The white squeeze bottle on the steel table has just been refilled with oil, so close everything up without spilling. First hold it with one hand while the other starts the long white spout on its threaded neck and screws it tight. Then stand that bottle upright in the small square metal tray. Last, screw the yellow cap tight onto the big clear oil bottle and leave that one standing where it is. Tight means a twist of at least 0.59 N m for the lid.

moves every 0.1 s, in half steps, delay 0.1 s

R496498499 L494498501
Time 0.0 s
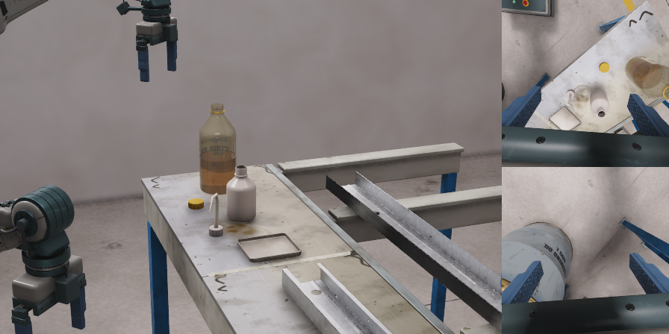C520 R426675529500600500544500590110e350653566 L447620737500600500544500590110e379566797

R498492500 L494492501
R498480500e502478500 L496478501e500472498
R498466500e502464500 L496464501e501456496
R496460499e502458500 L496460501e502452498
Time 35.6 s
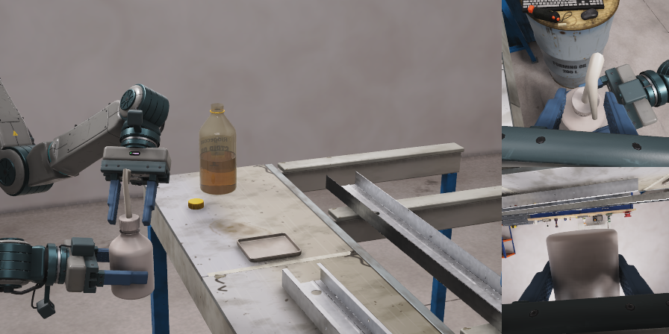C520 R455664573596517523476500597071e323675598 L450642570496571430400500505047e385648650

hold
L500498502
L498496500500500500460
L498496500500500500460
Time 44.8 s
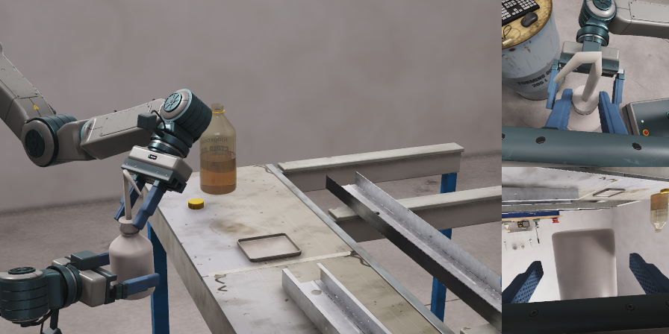C520 R448664569565517574425500566110e332665570 L450642571457571444421500561032e401631651

R425496421500500500500 L510502519500492500500
R441496439 L526508540500484500500
R465496464 L547514567500472500500
R484496488 L563520591500462500500
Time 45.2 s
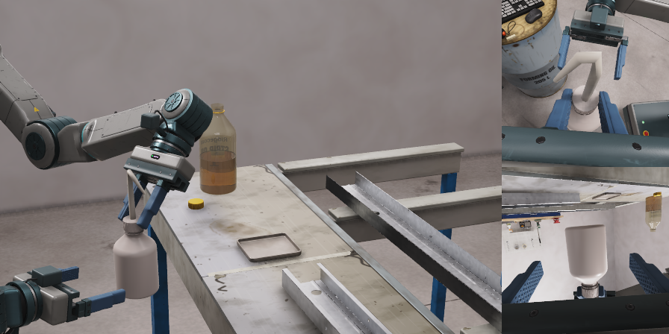C520 R438664557565517574425500566110e324666562 L453644576462571441416500554032e402634655

L570522606500456502500
R499498504 L571524611498454502500
R496500499 L569522610498454500500
R491506492 L567522610500454500500
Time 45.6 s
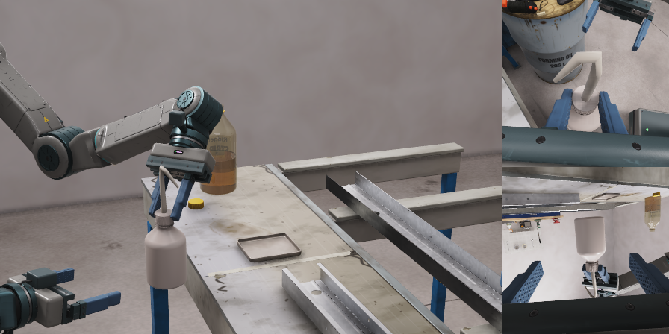C520 R437664557565517574425500566110e323666561 L466648594478571433405500530032e403645669

R484512487 L565522610500454500500
R484512487 L564522613500454500500
R488506491 L562522615500454500500
L561520617500454500500
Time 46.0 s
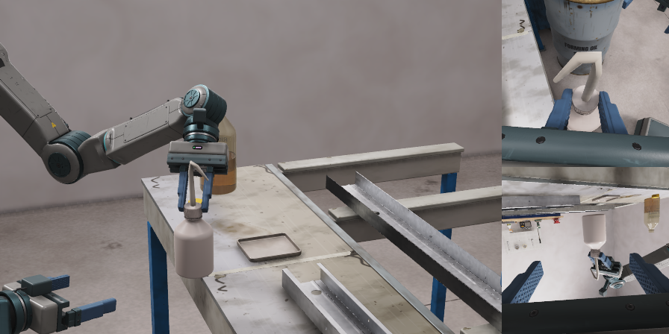C520 R435666554565517574425500566110e321666560 L477653613498571429400500503032e404652685

R498498502 L561522617500454500500
L561522617500454500500
L559522619500454498500
L557520618500454498500
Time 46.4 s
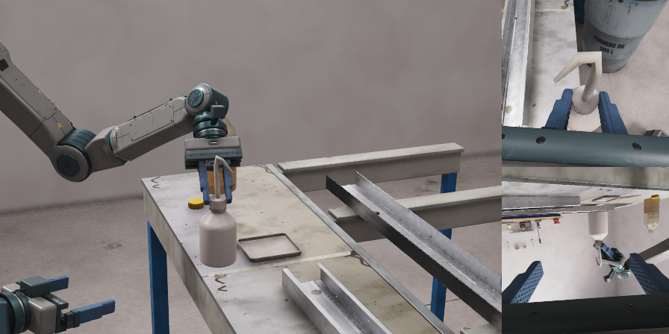C520 R435666555565517574425500566110e321666560 L488657633517571431403500476032e403656702

L555520620500454498500
L554518622500452500500
L554518624500452500500
L553520626500452500500
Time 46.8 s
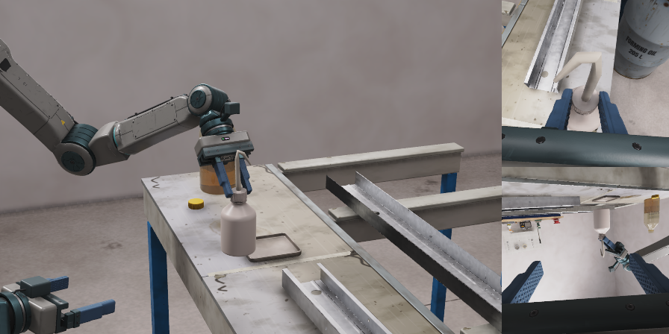C520 R435666554565517574425500566110e321666560 L498661653535571439413500450032e401658718

L553520626500454500500
L552520623500454500500
L546518620500456500500
L540514604500462498500
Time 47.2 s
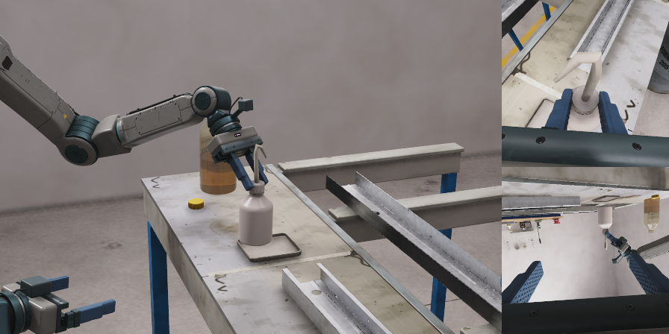C520 R436666555565517574425500566110e321666560 L508665674550571450430499429032e400656731

L528510581502470498500
L518506551500480498500
L507500524
L500496508500496500500
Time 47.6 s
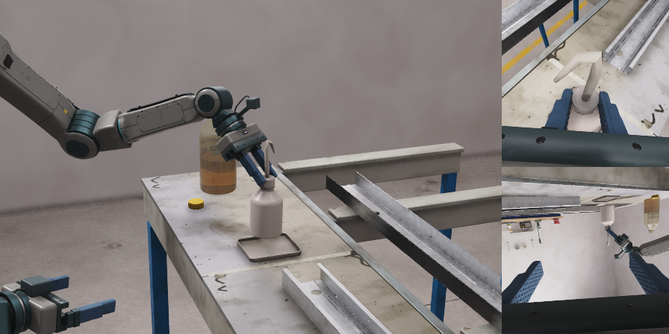C520 R436666555565517574425500566110e322666560 L512667686557571458441500419032e399655737

hold
hold
L496496499
hold
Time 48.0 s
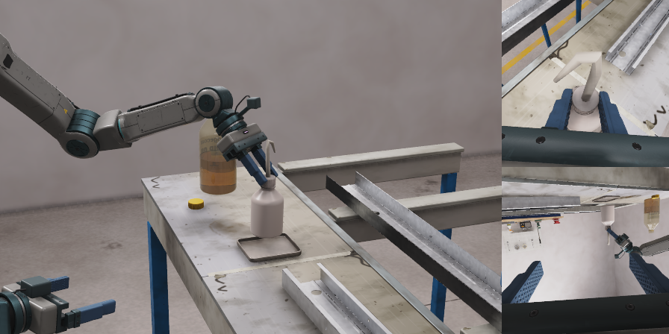C520 R436666555565517574425500566110e322666560 L512667686557571458441500419032e399655737

L496496499
R494498499 L495496497
hold
hold
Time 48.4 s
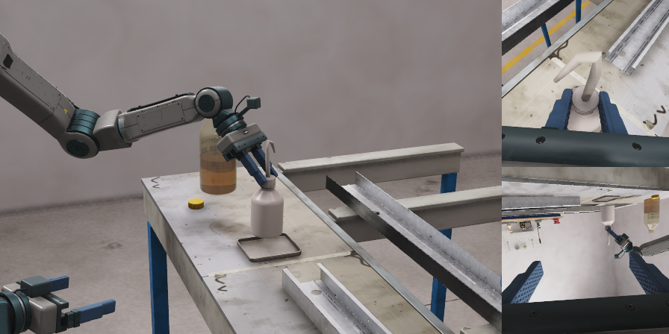C520 R435666555565517574425500566110e321666560 L512667686557571458441500419032e399655737

L496494499
hold
hold
L498504502
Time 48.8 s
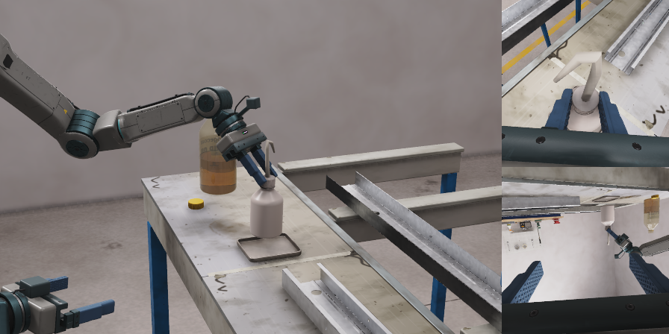C520 R435666555565517574425500566110e321666560 L512667686557571458441500419032e399655737

L500514500
L500528500
L500536500
L500536500
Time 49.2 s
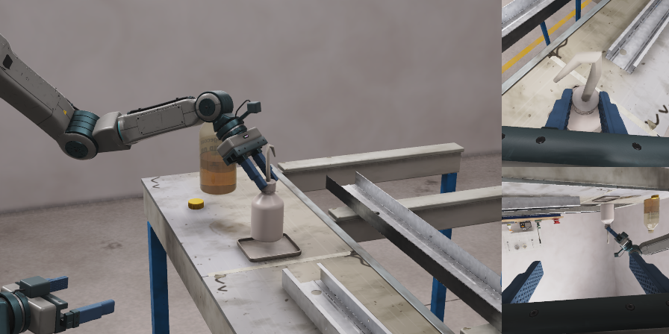C520 R435666554565517574425500566110e321666560 L512671686557571458441500419032e398656736

L498530500
L498518500
L496510499
hold
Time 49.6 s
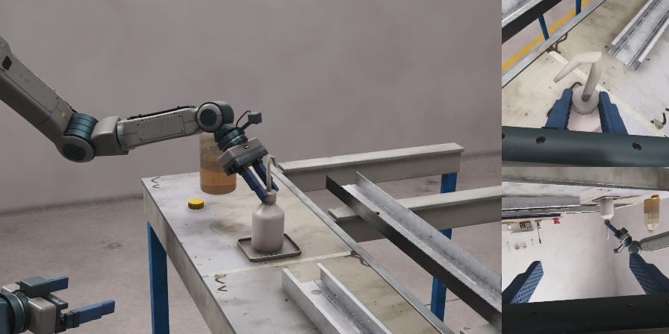C520 R435666555565517574425500566110e321666560 L513676686557571458441500419032e397657735

L496498499
L498498500
hold
hold
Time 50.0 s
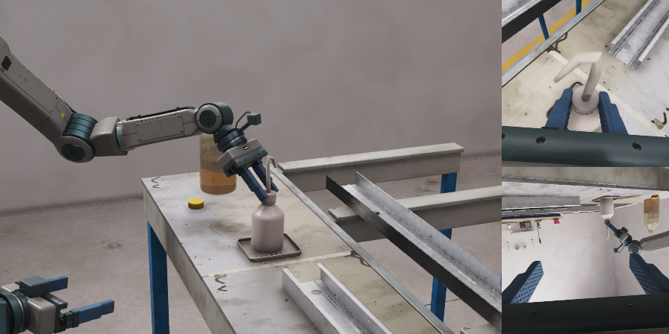C520 R435666555565517574425500566110e321666560 L512676686557571458441500419032e397658735

hold
L498498500500500500536
hold
hold
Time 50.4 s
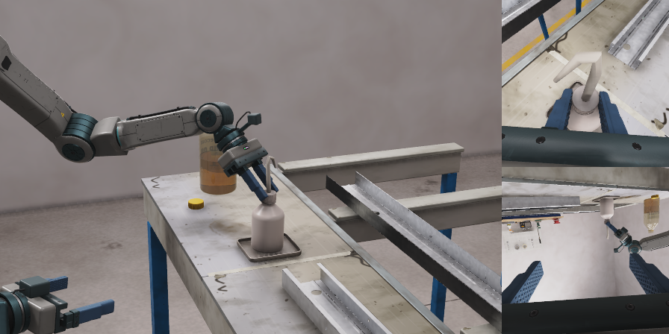C520 R435666555565517574425500566110e321666560 L512676686557571458441500419032e397658735

hold
hold
hold
L496494501
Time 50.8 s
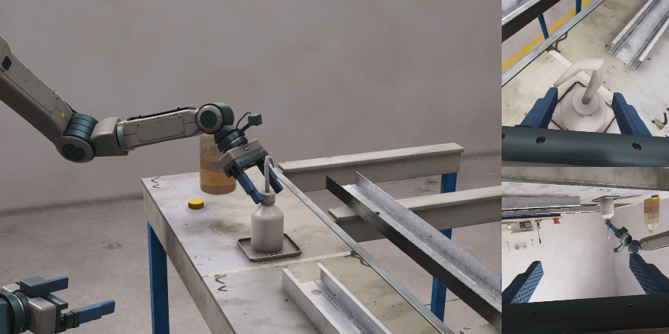C520 R435666555565517574425500566110e321666560 L513676686557571458441500419068e397658735

L486490507500502500500
L476486515500504500500
L460476535502510502500
L445468556503516505500
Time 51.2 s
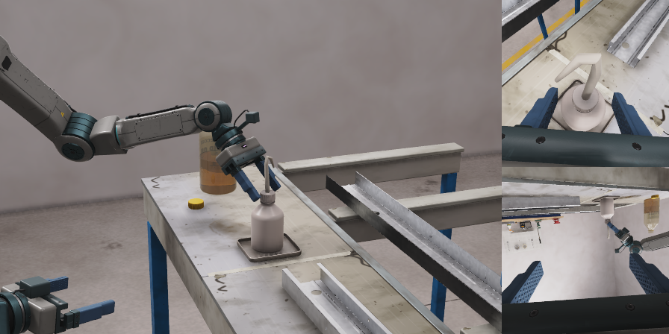C520 R435666554565517574425500566110e321666560 L511675687556571458440500420068e396657737

L440456581503524507500
L445450597502530509500
L455446609502534509500
L466446613502536509500
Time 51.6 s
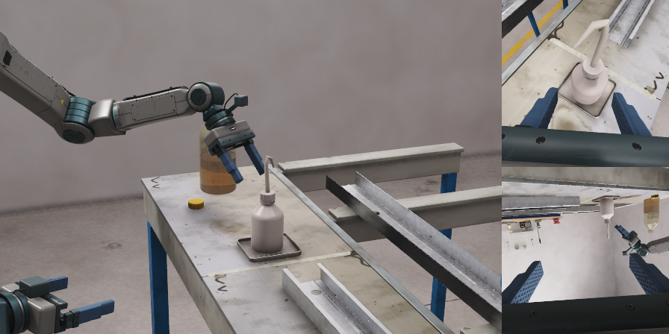C520 R435666555565517574425500566110e321666560 L501667703545574451428498431068e392649759

L472446617502536509500
L478444616500534508500
L478444616501534506500
L477444618499532504500
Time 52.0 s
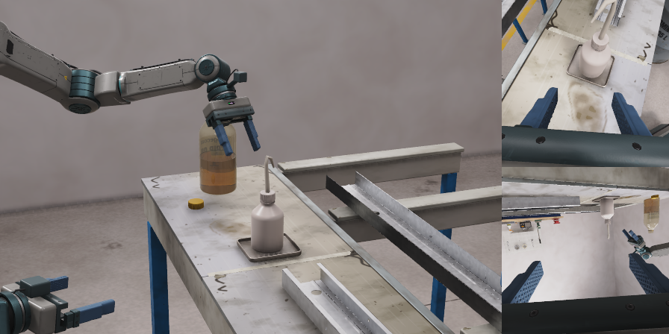C520 R435666555565517574425500566110e321666560 L497659723531576443415495447068e393634773

L476446617500530502500
L471446619498530502500
L470448616496528501500
L467448618496528501500
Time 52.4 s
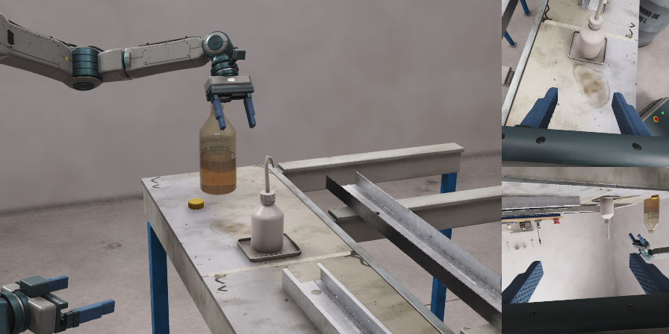C520 R435666555565517574425500566110e321666560 L493650743519576438407494463068e392622782

L463452617496526499500
L459454616496526497500
L455462617495526495500
L451468616495524493500
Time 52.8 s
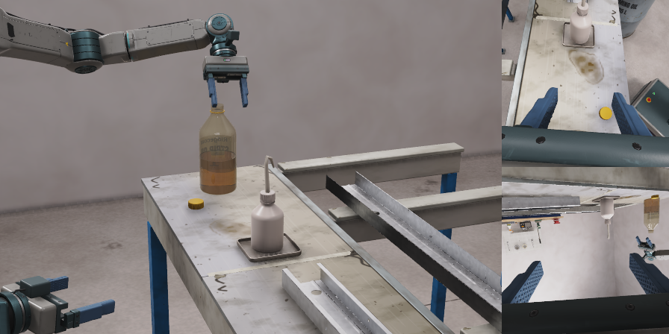C520 R435666555565517574425500566110e321666560 L487643764510574433403494478068e392613786

L450482614495524493500
L451492606496520491500
L460500584495516493500
L469504559497512493500
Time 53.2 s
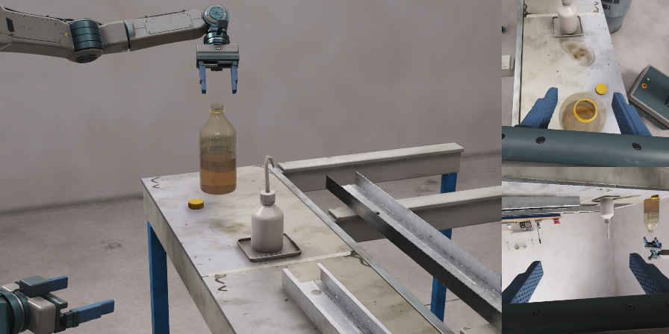C520 R435666555565517574425500566110e321666560 L480641783506571430400499491068e392608788

L479504530
hold
hold
hold
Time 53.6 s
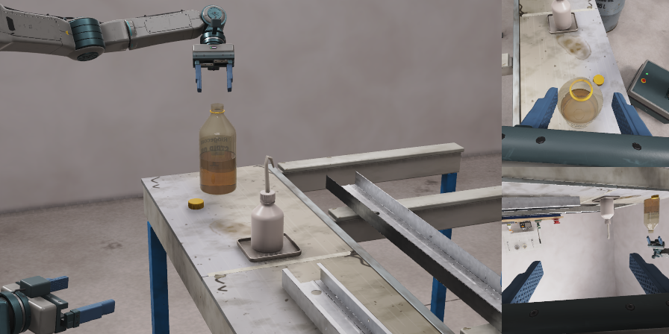C520 R435666555565517574425500566110e321666560 L478642787504571429400500494068e392607788

hold
hold
hold
L495498497
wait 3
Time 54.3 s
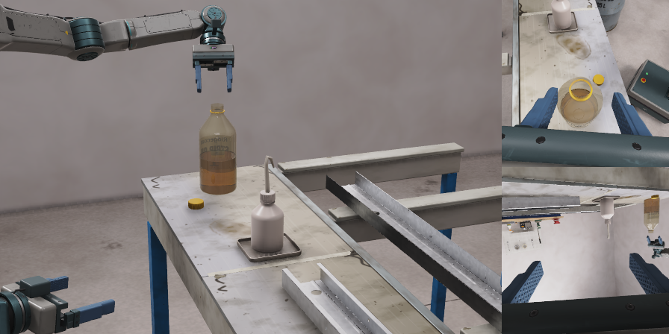C520 R435666555565517574425500566110e321666560 L478642787504571429400500494068e392607788

L498504491
L501512484
L504524472
L505530466
L503532466
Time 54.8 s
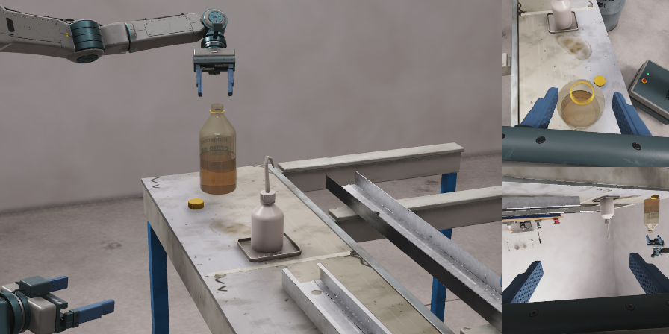C520 R435666555565517574425500566110e321666560 L479646783504571429400500494068e392610788

L500526469
L497520477
L496512481
L496506489
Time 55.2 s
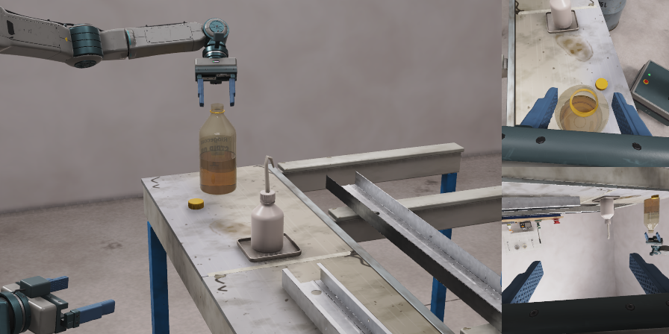C520 R435666555565517574425500566110e321666560 L480650779504571429400500494068e391612787

hold
hold
L496496499500500500460
L494496499500500500460
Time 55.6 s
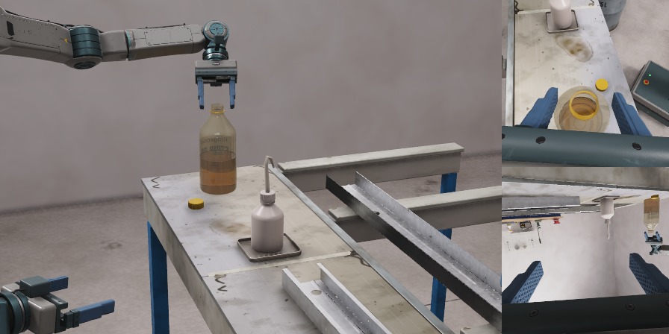C520 R435666555565517574425500566110e321666560 L480651778504571429400500494068e391613787

L494496499500500500460
hold
hold
L496496497500500500460
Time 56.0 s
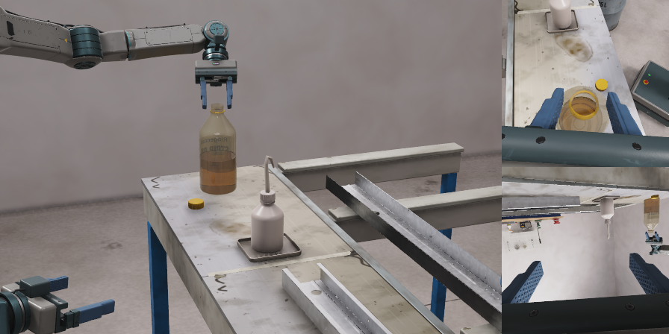C520 R435666555565517574425500566110e321666560 L480651778504571429400500494033e391613787

L496496497500500500467
hold
L494496499
hold
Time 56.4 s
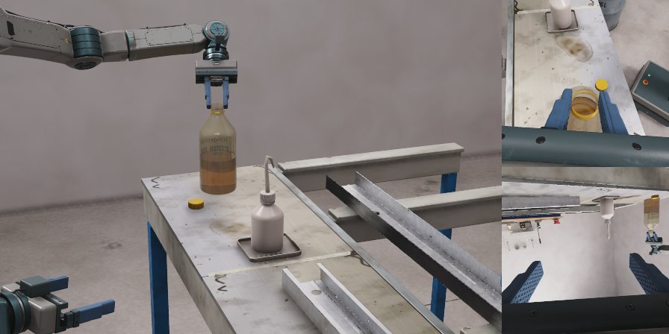C520 R435666555565517574425500566110e321666560 L480651778504571429400500494033e392613787

hold
hold
L494488499
L495480497
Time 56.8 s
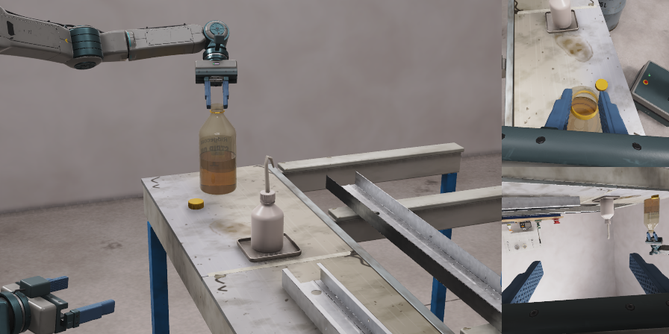C520 R435666555565517574425500566110e321666560 L480651778504571429400500494033e391613787

L496466489
L497452475500502498500
L500446451500506498500
L503444427500510498500
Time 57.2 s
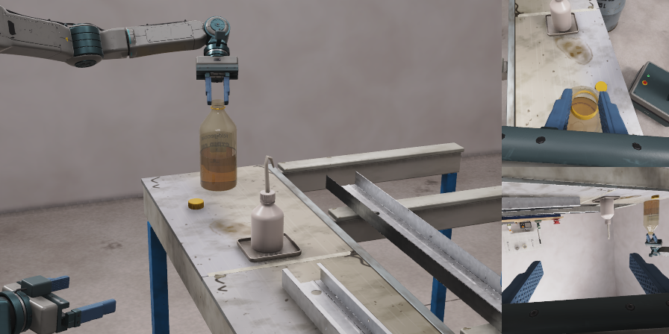C520 R435666555565517574425500566110e321666560 L480646775503571430400499495033e391611788

L507452399498514498500
L509464379498516498500
L510476365498516498500
L509480361498514500500
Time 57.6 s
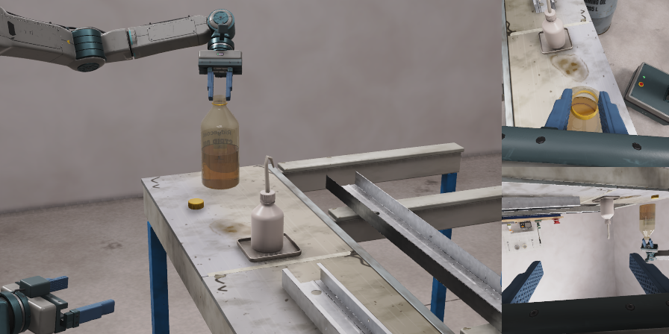C520 R435666555565517574425500566110e321666560 L483640757497572430400500504033e395615783

L503482360496514499500
L498484361496514499500
L494486360498514498500
L493490360498512498500
